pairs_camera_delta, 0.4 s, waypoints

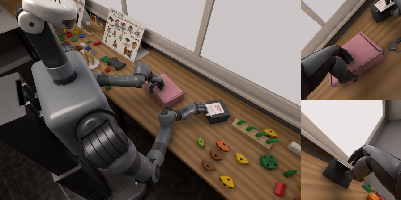R 294 61 1004, 84 19 52, 51 -61 -60, 26, tips 17 26 123, 25 68 124, 6 69 124, -15 69 121. L 35 -66 1094, -6 65 76, -83 40 -40, 49, tips 17 -14 124, 26 -79 125, 6 -80 125, -15 -79 121. Base. Camera 1710, 0 -62 -79

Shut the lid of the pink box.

R: position x=+21 y=-3 z=+4 rotation rx=+0.0 ry=-0.3 rz=+0.0 grip=+1 thumb thumb_x=+0 thumb_y=-1 thumb_z=+0 index index_x=+0 index_y=+1 index_z=+0 middle middle_x=+0 middle_y=+2 middle_z=+0 ring ring_x=+0 ring_y=+0 ring_z=+0 | L: position x=-1 y=+0 z=+0 rotation rx=+0.2 ry=+0.1 rz=-0.1 grip=+1 thumb thumb_x=+0 thumb_y=-1 thumb_z=+0 index index_x=+0 index_y=-1 index_z=+0 middle middle_x=+0 middle_y=+0 middle_z=+0 ring ring_x=+0 ring_y=+0 ring_z=+0 | base forward=+0 left=+0 turn_left=+0.0
